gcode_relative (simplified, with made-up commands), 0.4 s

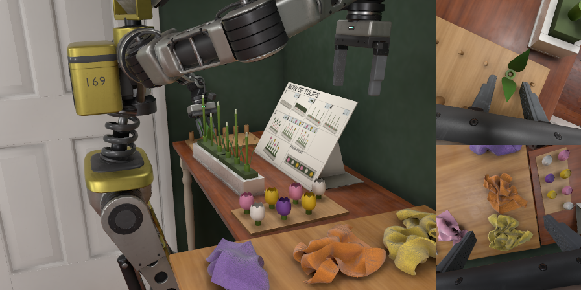R 418 -400 393, -8 0 -100, 0 100 0, 110. L 350 501 61, 8 -39 -92, -98 -20 0, 39. Base. Camera -81 -1122 546, 27 91 -31, 96 -29 -4

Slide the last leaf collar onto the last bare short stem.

T2 G91 G1 X-0.1 Y-0.1 Z0.2 A0.3 B0.1 C0.3 S0.0
